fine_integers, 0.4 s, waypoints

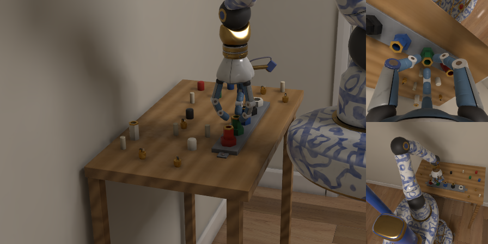R 377 -39 63, -1 -1 -100, -1 100 -1, 30, tips 0 -22 147, 20 11 147, -20 12 146. Base. Camera -12 1306 625, 34 -86 -38, -93 -35 -3
37706,-3895,6308,128,-31338,127,2962,0,-2218,14652,1973,1118,14684,-2047,1171,14616,0,0,0

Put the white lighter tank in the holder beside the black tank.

43300,-1997,8915,382,-31351,124,3101,0,-2289,14649,2076,1173,14685,-2022,1143,14618,3,12,3
